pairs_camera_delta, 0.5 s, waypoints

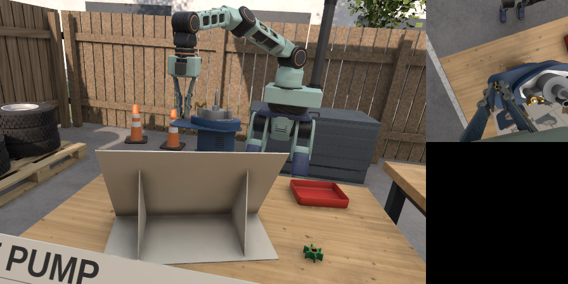R -102 -105 930, -6 94 33, 98 13 -18, 12. Base. Camera 479, 7 -94 -33

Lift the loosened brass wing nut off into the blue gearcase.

position x=-1 y=+6 z=+3 rotation rx=+0.0 ry=-0.2 rz=+0.2 grip=+13
